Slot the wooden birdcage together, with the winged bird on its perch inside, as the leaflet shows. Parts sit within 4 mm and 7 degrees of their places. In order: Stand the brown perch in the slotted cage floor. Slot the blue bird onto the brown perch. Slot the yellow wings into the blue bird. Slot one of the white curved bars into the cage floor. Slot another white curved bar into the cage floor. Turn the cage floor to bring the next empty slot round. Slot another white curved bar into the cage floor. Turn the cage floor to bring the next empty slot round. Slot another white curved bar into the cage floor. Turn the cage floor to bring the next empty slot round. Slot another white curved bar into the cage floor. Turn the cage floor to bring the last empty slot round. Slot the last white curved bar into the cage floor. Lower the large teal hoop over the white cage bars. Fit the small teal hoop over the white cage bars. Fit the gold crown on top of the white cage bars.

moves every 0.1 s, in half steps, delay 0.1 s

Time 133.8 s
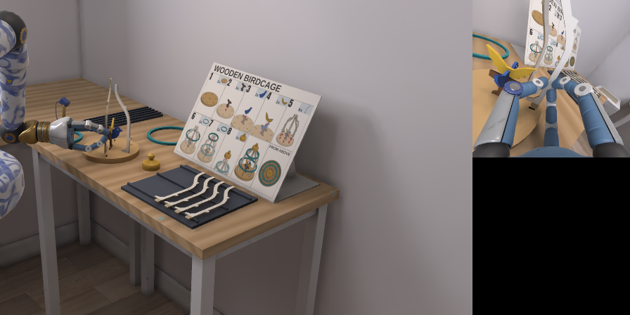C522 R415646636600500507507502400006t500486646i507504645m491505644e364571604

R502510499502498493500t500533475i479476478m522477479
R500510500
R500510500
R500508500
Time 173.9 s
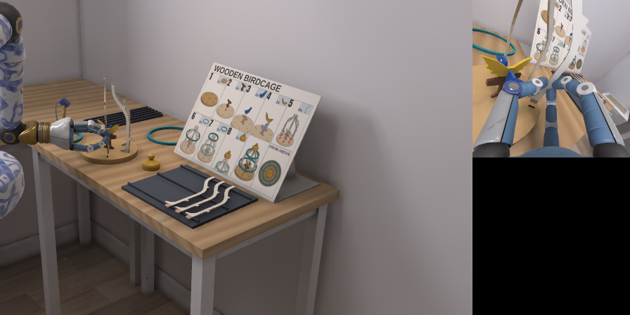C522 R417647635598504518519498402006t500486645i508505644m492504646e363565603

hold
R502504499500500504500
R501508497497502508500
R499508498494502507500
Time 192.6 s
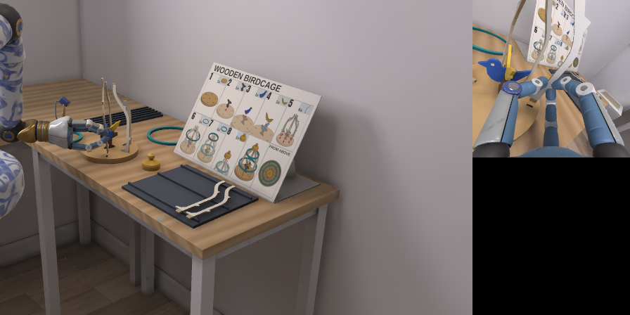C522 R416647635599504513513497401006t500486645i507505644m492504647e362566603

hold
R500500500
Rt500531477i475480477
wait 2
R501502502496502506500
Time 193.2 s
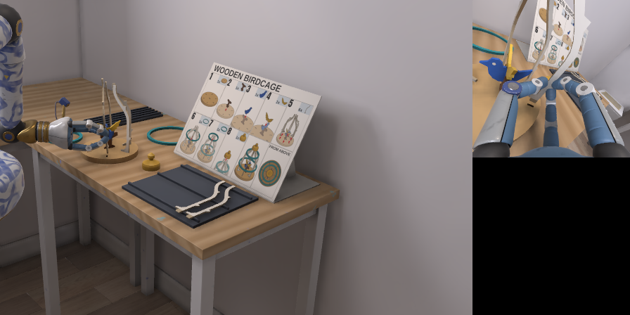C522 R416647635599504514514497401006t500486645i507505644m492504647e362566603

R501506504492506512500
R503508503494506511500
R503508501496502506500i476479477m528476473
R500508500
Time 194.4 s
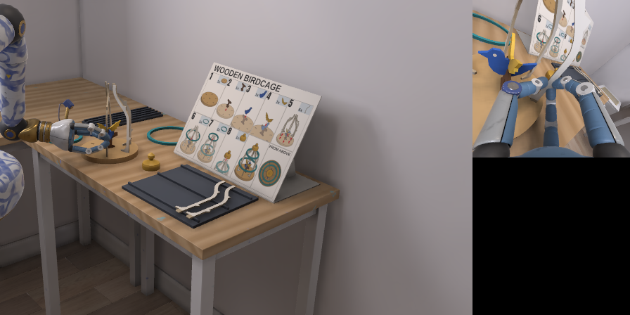C522 R416650635599511510511493401006t500486645i508505644m492504647e364566603

hold
R500508500499502498500
R500512500501504497500
R500514500
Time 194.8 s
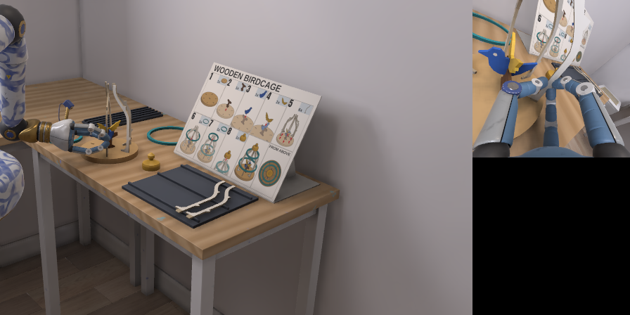C522 R416651635599511510511493401006t500486645i508505644m492504647e364567603

R500514500
R498512501i476479478m525476475
R498512501
hold
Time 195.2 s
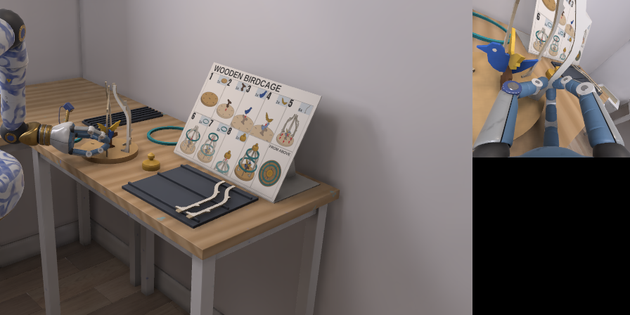C522 R416652635599510509509494401006t500486645i509505645m492504647e364570604

R501512502
Ri475478476m524476476
Rt500528482i468481470m534480465
R498508501
R498502501
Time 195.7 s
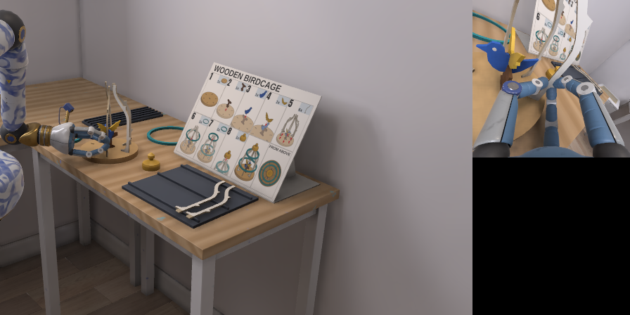C522 R416653635599509508509494401006t500486645i510506645m494505646e364570604

R498492501
R500488500498492501500
R502488499500484500500
R505492496500480500500i469482472m533478466
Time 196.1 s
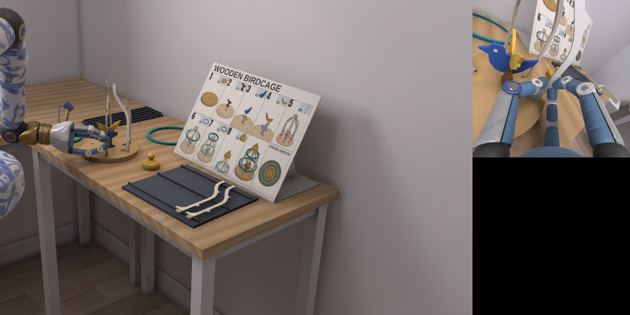C522 R416652636599510511511494401005t500486645i509505644m494505646e364568604

R507496495500478500500
R512498498500476500500
R515500499500472500500
R522498500500468500500
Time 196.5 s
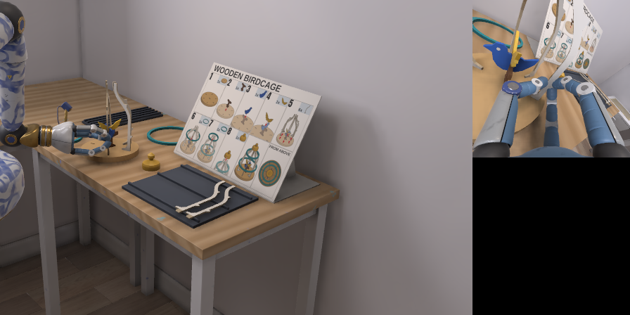C522 R417651636596510526527494404005t500486645i508505644m494505646e364564603

R524498501500462500500t500530480i470483474
R527500503502460499500
R527500504502458499500
R526500507500456500500
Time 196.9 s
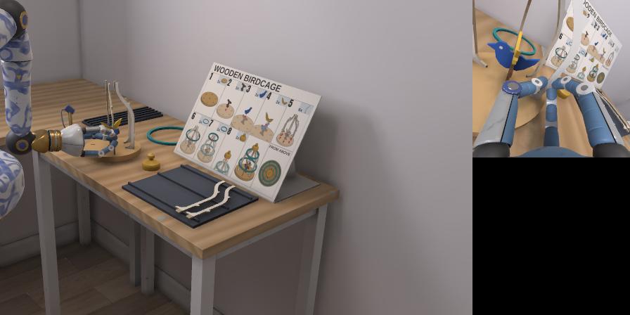C522 R422651637586510550551494414005t500485646i508504644m494505646e367563602

R524498508500456500500
R523498510500458500500m533478467
R524498512500458500500
R523498515502458499500
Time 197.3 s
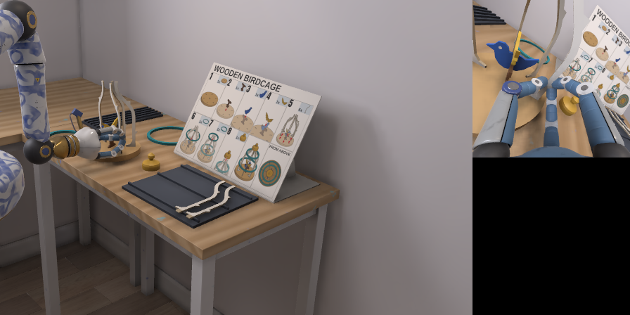C522 R427651639567510574575494434005t500485646i508504644m493504646e373564601

R521498515502458499500
R518500514502462499500e525522499
R516498513500470500500t500531479i471483475m532477466
R510498509499480498500
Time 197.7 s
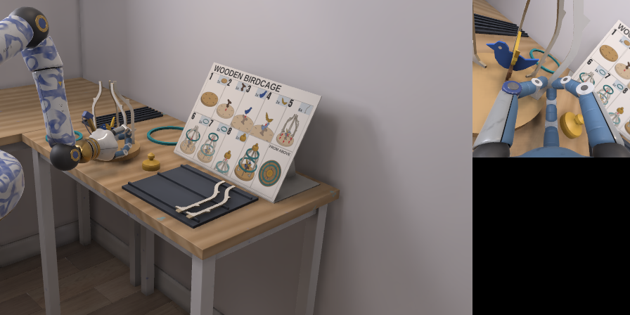C522 R430651643543510590591494458005t500485646i508504644m493504646e380568601

R506498504501486497500
R501504504
R501508502
R500508500i472483476
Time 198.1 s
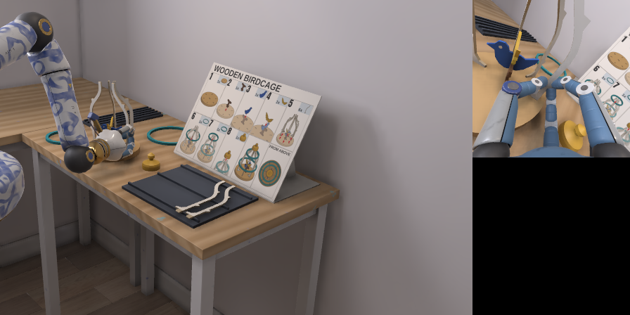C522 R431651645533510594594493468005t500485646i508504644m493504646e382570600

hold
hold
hold
hold
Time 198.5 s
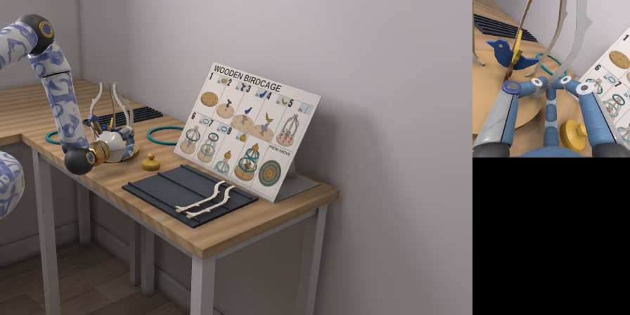C522 R431652645533510594594493468005t500485646i508505644m493504646e382571600

hold
R500502500497500499500
R498506501494500496500
R498510501
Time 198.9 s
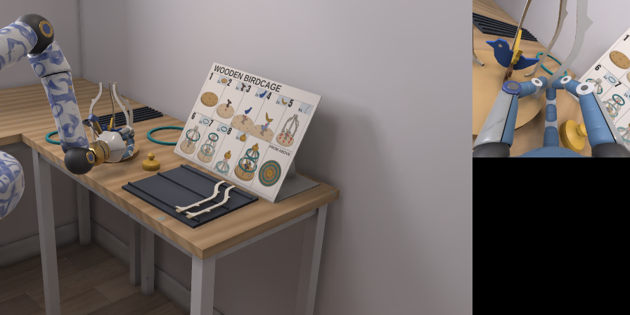C522 R431652645533511594594492468005t500485646i508505644m493504646e382571600

R498514501t500531478i472482477m532478467
R500516500
R500518500
R500512500t500529481i467482470m533481467
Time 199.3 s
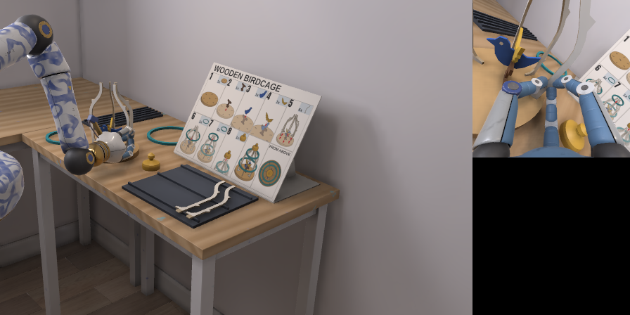C522 R431653645533510594594491468006t500485646i510505645m495504645e382571601

R498504501
R500500500
R500498500
Ri468482472m532479467
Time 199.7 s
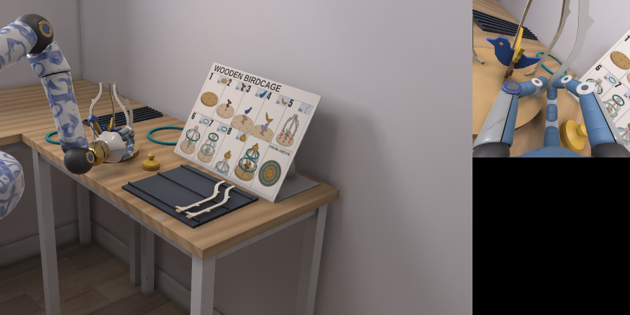C522 R431653645533511594594491468006t500485646i509505644m495504645e382571600

hold
hold
Rt500516492i482490489m519488486
Rt500501500i499500500m501500500
Rt500499500i501500500m500501500
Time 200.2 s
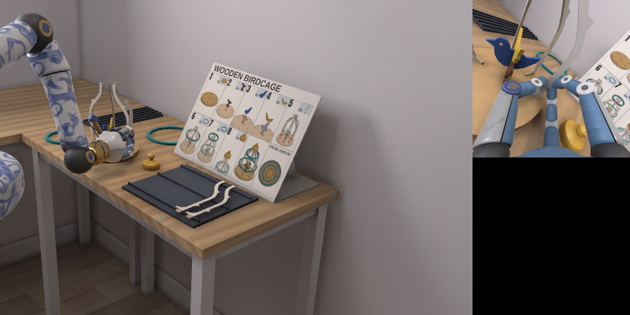C522 R431653645533512594594491468006t500485646i509505644m494504646e382570600

Rt500499499i501500499m499501499
Rt500499499i501500499
Rt500498499i501500499m498501499
Rt500492500i507504501m489506500
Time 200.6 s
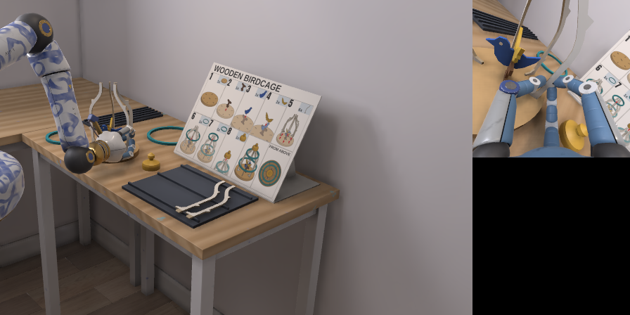C522 R431653645533512594594491468012t500482646i512507645m492506646e382570600

Ri509505501m488506500
Rt500496501i508505502m490504501
Rt500501500i503502501m495502501
R499498496
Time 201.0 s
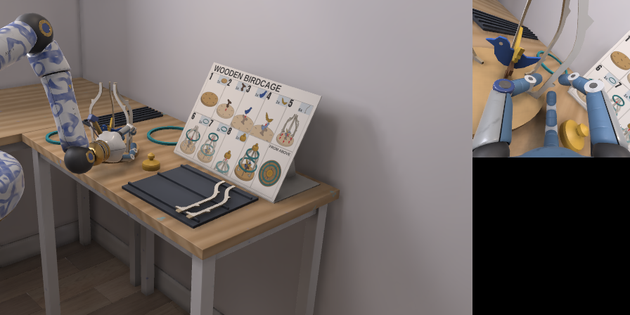C522 R431653645533512594594491468031t500475647i520511646m481511646e382570600

R496496491t500502500
R492492479e493496503
R490486468
R492486462
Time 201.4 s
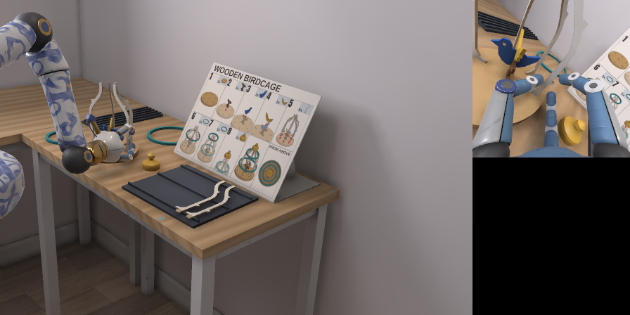C522 R430651642533512594594491468030t500477646i520511646m480511647e381570601

R502490465
R516492457497504499500
R535494440493508498500e519494493
R547494428481516501500e511474489
